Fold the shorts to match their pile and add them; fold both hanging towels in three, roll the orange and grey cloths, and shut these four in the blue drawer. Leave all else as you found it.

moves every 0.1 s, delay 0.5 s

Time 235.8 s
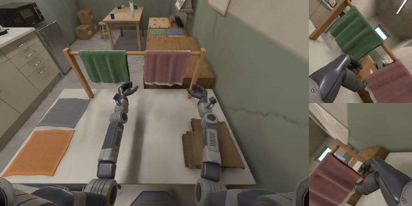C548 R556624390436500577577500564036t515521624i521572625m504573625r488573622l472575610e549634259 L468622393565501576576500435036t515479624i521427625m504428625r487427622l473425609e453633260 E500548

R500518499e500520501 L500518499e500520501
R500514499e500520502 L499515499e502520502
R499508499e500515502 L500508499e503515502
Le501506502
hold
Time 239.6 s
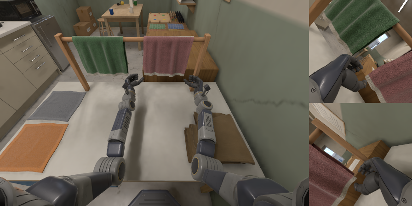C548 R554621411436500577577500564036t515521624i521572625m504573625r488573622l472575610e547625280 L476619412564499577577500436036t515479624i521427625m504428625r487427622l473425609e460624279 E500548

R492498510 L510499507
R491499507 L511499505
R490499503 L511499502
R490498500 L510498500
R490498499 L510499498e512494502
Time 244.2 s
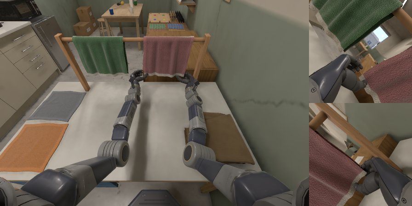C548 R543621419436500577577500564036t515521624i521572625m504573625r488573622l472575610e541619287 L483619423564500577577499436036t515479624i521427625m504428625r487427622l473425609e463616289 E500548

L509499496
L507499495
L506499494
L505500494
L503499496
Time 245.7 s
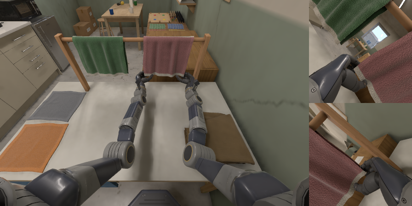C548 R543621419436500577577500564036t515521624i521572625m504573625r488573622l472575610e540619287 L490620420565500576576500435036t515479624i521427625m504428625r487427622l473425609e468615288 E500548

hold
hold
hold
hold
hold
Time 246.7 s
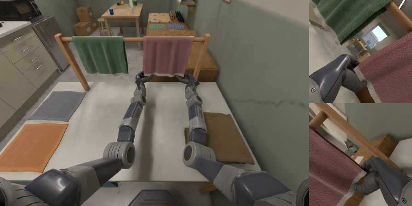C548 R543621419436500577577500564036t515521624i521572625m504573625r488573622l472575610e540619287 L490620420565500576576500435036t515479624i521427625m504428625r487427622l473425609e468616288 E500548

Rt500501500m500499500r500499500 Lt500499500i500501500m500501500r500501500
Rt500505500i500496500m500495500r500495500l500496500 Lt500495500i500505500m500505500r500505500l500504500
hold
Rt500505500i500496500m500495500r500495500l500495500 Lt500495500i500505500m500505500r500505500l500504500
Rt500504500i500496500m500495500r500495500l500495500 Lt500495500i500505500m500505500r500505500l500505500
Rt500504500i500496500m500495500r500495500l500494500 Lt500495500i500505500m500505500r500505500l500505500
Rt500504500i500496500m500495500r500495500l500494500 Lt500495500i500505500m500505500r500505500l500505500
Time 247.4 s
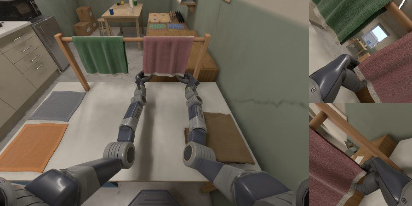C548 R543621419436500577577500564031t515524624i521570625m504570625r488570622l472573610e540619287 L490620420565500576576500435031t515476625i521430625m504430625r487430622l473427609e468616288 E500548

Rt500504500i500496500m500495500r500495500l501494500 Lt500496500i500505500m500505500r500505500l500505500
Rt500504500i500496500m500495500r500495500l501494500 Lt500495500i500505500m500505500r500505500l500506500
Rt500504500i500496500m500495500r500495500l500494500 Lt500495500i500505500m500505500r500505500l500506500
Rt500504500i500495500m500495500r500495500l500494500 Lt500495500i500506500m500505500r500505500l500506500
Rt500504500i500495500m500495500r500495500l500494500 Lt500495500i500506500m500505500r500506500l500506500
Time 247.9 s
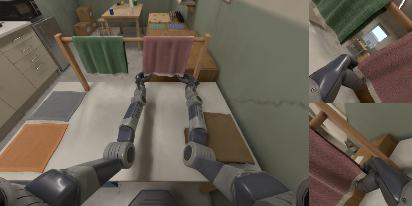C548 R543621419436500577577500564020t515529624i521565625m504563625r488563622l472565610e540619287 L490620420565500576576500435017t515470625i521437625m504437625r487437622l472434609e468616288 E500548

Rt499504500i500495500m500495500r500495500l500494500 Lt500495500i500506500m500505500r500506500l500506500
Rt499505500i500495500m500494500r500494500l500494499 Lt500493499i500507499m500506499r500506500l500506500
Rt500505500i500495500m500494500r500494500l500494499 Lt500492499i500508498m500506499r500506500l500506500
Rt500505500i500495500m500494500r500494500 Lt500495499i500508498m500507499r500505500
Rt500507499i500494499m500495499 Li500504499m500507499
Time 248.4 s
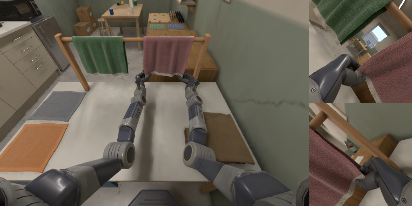C548 R543621419436500577577500564007t516535624i521558625m504556626r488556622l472556610e540619287 L490620420565500576576500435005t515464625i521444626m504444626r487444622l472443610e468616288 E500548

Rt500508499i500493499 Lt501476491i499513495m501507496
Rt501513496i500493498m501495498 Lt504459480i497521490m501510493
Rt503530487i499484493m501490495 Lt506449471i497527486m502513491
Rt506544475i497475488m502486492
Rt506546472i496474486m502485491
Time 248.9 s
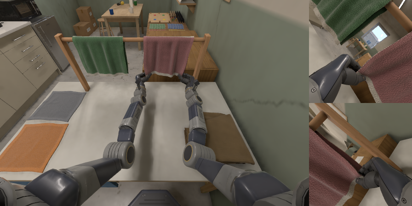C548 R543621419436500577577500564000t515538626i521554626m504550627r488547622l472549609e540619287 L490620420565500576576500435002t516466626i521448626m504449627r487453622l472450610e468616288 E500548

Ri495475487 Lm503511494
Li497530485
hold
Ri496474487 Lm498513493
hold
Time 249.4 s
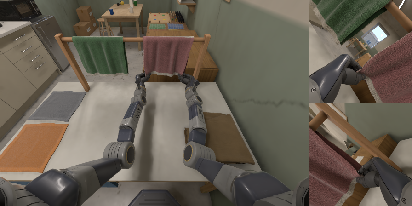C548 R543621419436500577577500564000t515542625i522552626m503548626r488547622l472549609e540619287 L490620420565500576576500435000t516460625i521446627m502451625r487453622l472450610e468616288 E500548

hold
hold
hold
hold
hold
R501497493498500500500 L499498493499500500500
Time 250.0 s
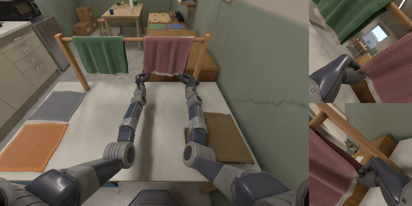C548 R543621419436500577577500564000t515542625i522552626m503548626r488547622l472549609e540619287 L490620420565500576576500435000t517460625i522446627m508449626r487453622l472450610e468616288 E500548

R501496488496500500500 L499496488497500500500
R500495486496500500500e514512487 L500494486496500500500
R499494486497500500500e503507490 L500495487496500500500
R498493488497500501500e493504493 L499496488496500500500
R499494489496500501500e485502494 L498496488496500500500
R499495484495500500500e477501493 L498495484495500500500
R499494478493500500500 L498493478493500501500
R500492475492500500500 L498492474492500501500
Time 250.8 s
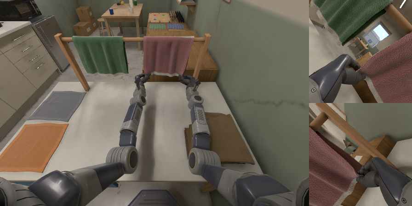C548 R543620415436504577577503564000t515542625i522552626m503548626r488547622l472549609e545624281 L490618416565503576576497435000t517460625i522446627m508449626r487453622l472450610e474618282 E500548

R501492474491500500500 L498492473492500500500
R501493475491500499500 L498493474491500500500
R500493476491500499500 L498494475491500500500
R499493477492500500500 L498494476492500500500
R499493478492500500500 L498494478492500500500
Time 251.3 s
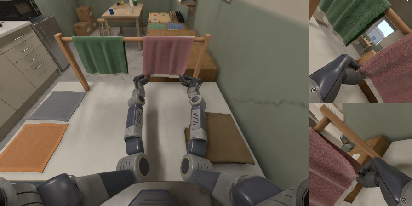C548 R543617406436511576577510563000t515542625i522552626m503548626r488547622l472549609e534625275 L489616407565512575576491436000t517460625i522446627m508449626r487453622l472450610e487616273 E500548

R500494480493499500500 L498496480493500500500e515489492
R500495483494499500500i496474486 L498498482493500500500e512491493
R500497489 L499500487e506496495
R499497495499500500500
hold
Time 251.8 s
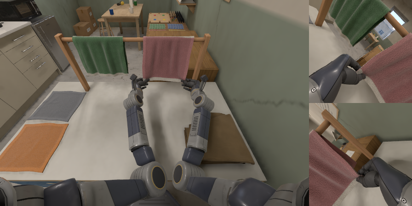C548 R543614394436523574577520561000t515542625i522552626m503548626r488547622l472549609e529626270 L488613394565523573576481438000t517460625i523446627m508449626r487453622l472450610e497611266 E500548

hold
hold
hold
R499499499
R498499499
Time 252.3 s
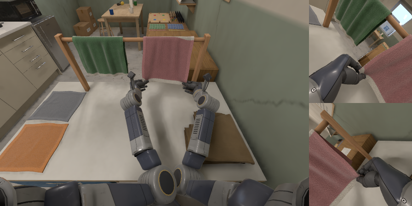C548 R544613388436529571577524559000t515542624i522552626m503548626r488547622l472549609e528626269 L487611388564528572577476440000t518460625i523445627m508449626r487453622l472450610e501608263 E500548

hold
hold
hold
hold
hold
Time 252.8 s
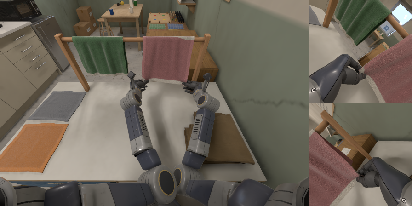C548 R543613388436529571577524559000t515542624i522552626m503548626r488547622l472549609e528626269 L487611388564528571577476440000t518460625i523445627m508449626r487453622l472450610e501608263 E500548

hold
hold
hold
Le493507500
Le484517499
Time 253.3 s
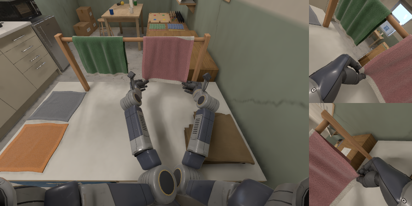C548 R543613388436529571577524559000t515542624i522552626m503548626r488547622l472549609e528626269 L487611388564528571577476440000t518460625i523445627m508449626r487453622l472450610e501608263 E500548

R499499499 Le476524499
Le473525500
Le472523501
Le471521502
Le471518502
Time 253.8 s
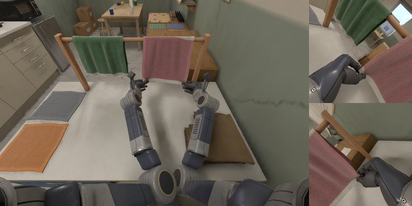C548 R543613388436529571577524559000t515542624i522552626m503548626r488547622l472549609e528626269 L487611388564528572577476440000t518460625i523445627m508449626r487453622l472450610e498611263 E500548

L500505497e471516503
Le472514503
Le473512504
Le473511504
Le479508503
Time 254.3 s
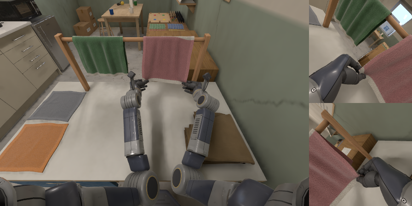C548 R543613388436529571577524559000t515542624i522552626m503548626r488547622l472549609e528626269 L487610388564528572577477440000t518460625i523445627m508449626r487453622l472450610e485621264 E500548

hold
hold
hold
hold
hold
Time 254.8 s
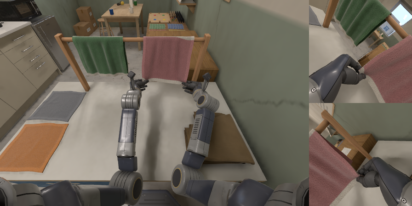C548 R543613388436529571577524559000t515542624i522552626m503548626r488547622l472549609e528626269 L487610388564528572577477440000t518460625i523445627m508449626r487453622l472450610e473627266 E500548

B498501500
B490506500
B478512500
B465519500
L497507490498501501500 B456525500
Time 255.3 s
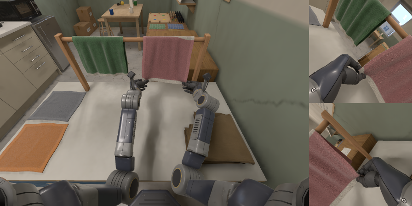C548 R543613388436529571577524559000t515542624i522552626m503548626r488547622l472549609e528626269 L487610388564527572577477440000t518460625i523445627m508449626r487453622l472450610e472627266 E500548

B450528500
Lt495463476m499505497 B449528500
Lt494469479l500501500 B452527500
B459524500
Lt489495498i500515495m499492504r500498500l500499500 B468518500
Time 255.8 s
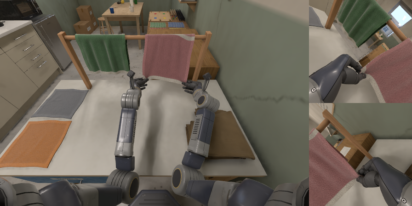C548 R542613386436528571577524559000t515542624i522553626m503549626r488547622l472549609e526626264 L487608388564526572576477440000t525456624i523442628m508450626r487453622l472450610e470627262 E500548

Li500514495r500496500l501496500 B480511500
L502501502t489495498i499514495 B492504500
Lt490492496i498512495 B491499500
Lt491490495 B478497500
Lt491491495i500509497 B461496500
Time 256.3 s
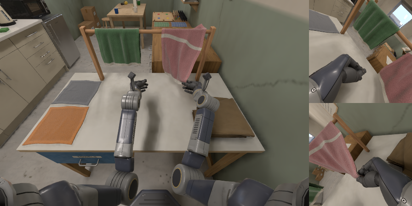C548 R543612388436529571577524559000t515542624i522553626m503549626r488547622l472549609e528626269 L488612389565529571576476440000t528447621i520444627m505461619r487453622l472451610e472627265 E500548

Lt492493495i500508497 B450496500
Lt492496497i500506498m500499501 B444496500
Lt491501499i500502499m500497501 B444496500
Lt492501500i500501500 B451496500
Lt492500499m500498501 B462497500
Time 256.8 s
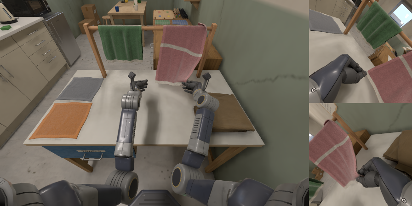C549 R543614386436529571577525559000t515542624i522553626m503549626r488547622l472549609e528626265 L487613387565530570576476440000t526454623i520447626m504454623r487449622l473447610e471627262 E500548

Li500499500 B476498500
Lt495499499i500501500
hold
hold
hold
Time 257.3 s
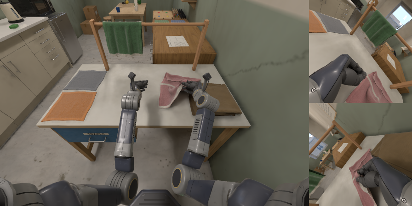C548 R543612389436528571577524559000t515542624i522553626m503549626r488547622l472549609e529626269 L487611389565529571576477440000t523457622i519447626m504451624r487449622l473447610e472627266 E500548

Lt501482492i499511495m500505497
Lt504468482i498519490m501509495
Lt505467480i498520490m501509495
Lt503478487i497516493m501504498
Lt501497498i493502499m500499501
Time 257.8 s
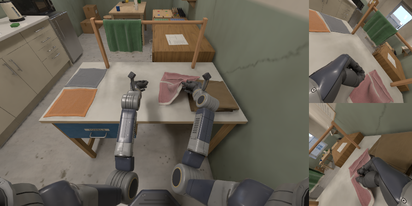C548 R543613388436529571577524559000t515542624i522553626m503549626r488547622l472549609e529626268 L487613388565529571576476440000t517458622i519446627m504450625r487449622l473447610e472627265 E500548

Lt501507503i496498500m499497502
Lt501514507i499497501m499492505
Lt502515506i501495502m498489506
Lt501515506i501494503m498488506
Lt501516505m498488505
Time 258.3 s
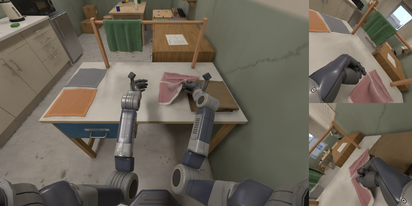C548 R543613388436529571577524559000t515542624i522553626m503549626r488547622l472549609e528626269 L487612388565529571576476440000t515441615i522452624m505457621r487449622l473447610e472627266 E500548

Lt500516505i501495502m497488505
L500499499500502502500t500521505i501491502m497484506r500496500l498496500
R500499498 L500499499500504505500t499534508i503478504m496472508r499484501l496484501
R501499498 L499500500500506506500t499545507i503464504m495461507r500474500l498475501
R501499498 L500501500500507507500t498549507i503466504m496459508r500474499l501475499
R502499498 L500501500499507508500t498534503i500477501m498477503r500483499
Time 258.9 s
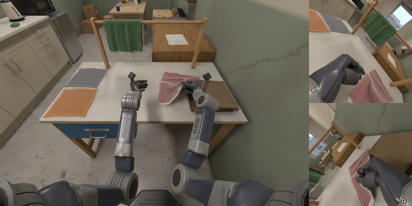C548 R543613388436529571577524559000t515542624i522553626m503549626r488547622l472549609e528626269 L487612388565529571576476440000t514444615i522450625m505460618r487449622l473447610e472627265 E500548

L501501500499508509500t500511500i498490499m500490500r501493499l502492498
R502500498 L501501500500508509500t501501501i497495499
R502500498 L502502500500509509500t501498501i498499499
R502499497 L502503501499509510500t501498501i499501499
L502503501499510511500i499503499m500499500
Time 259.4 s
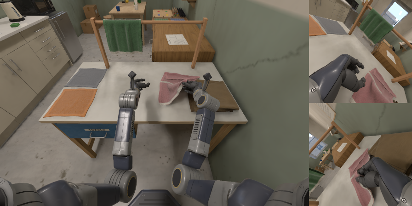C548 R544613387436529571577524559000t515542624i522553626m503549626r488547622l472549609e529626269 L488613388568537563572485432055t513489621i525417629m501421624r487421622l472420610e469627268 E500548

R501499498 L503504501500510511500t501499501i499504498
R502500498 L504505501500510511500i499504498
R503500498 L504506501499511511500t501499501
R503499497 L505506502499511511500i500501500m501501501
R502499497 L506506502499511512500i500501500
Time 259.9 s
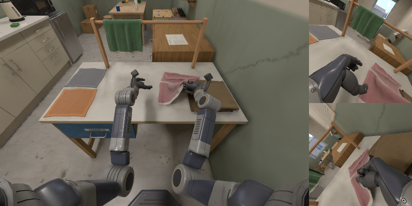C548 R545613387436529571577524559000t515542624i522553626m503549626r488547622l472549609e529627269 L489615389569551551561496421059t514490623i522414628m501417624r488419621l472416609e467626272 E500548

R502499498 L506507501500511512500t500499500
R503499498 L506507501500511512500m502501500
R503499498 L506508502499511513500
R503500498 L507508503499511513500
R502499498 L508509502499511512500m501501500
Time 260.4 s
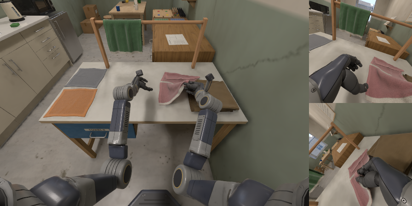C548 R546613386436529571577524559000t515542624i522553626m503549626r488547622l472549609e530627268 L491619389566565538545505411056t515489624i521418626m501417625r488419621l472416609e465624277 E500548

R502499497 L508508502500511512500
R502499497 L508509501500511512500
R502499498 L509510501499511512500
R503499498 L510511502499511512500
R503499498 L511511503500511512500
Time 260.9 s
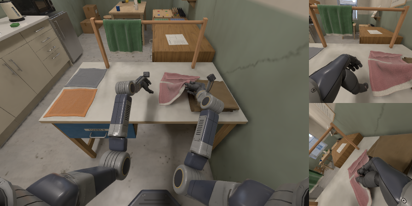C548 R547613386436529571577524559000t515542624i522553626m503549626r488547622l472549609e530627268 L494624390556580523523512403054t515488624i521419626m504418625r488419621l472416609e463621283 E500548

R502500498 L512513503500511511500
R502500498 L513514503499510511500
R502500498 L513513502499510511500
R503500498 L514513502500509510500
L514514503500509510500
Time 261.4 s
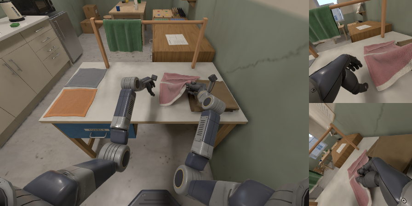C548 R549613385436529571577524559000t515542624i522553626m503549626r488547622l472549609e531627268 L499631392540591512499514401054t515488624i521419626m504419625r488419621l472416609e463617289 E500548

R502499498 L514514503500509510500
R502500498 L513513502500508509500
R502500498 L513513501500508508500
R501500498 L512512502500507508500
R501499498 L511511502500506507500
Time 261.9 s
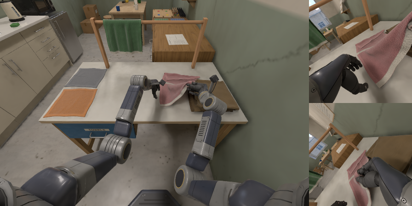C548 R550613385436529571577524559000t515542624i522553626m503549626r488547622l472549609e531628268 L505639393522597505478510403054t515488624i521419626m504419625r488419621l472416609e465611294 E500548

R501499498 L510509501500506506500
L507506500500504504500
R500500499
hold
L499499498500500500500
